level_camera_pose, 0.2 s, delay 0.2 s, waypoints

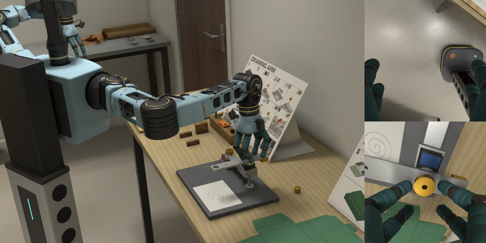R 161 694 1290, 5 100 -7, 81 0 59, 31, tips 19 -24 131, 19 23 131, -19 23 131, -19 -24 131. L -526 540 2043, 0 100 0, 77 0 -64, 112, tips 19 66 131, 19 -66 131, -19 -66 131, -19 66 131. Base. Camera 830, -3 40 91, 100 8 0
R540674573505600493581500559031t500500500i500500500m500500500r500500500 L369635761500600500577500436112t500500500i500500500m500500500r500500500 B500500500

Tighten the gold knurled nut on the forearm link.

R542674577509600500491500600031i500501500m500499500r500501500
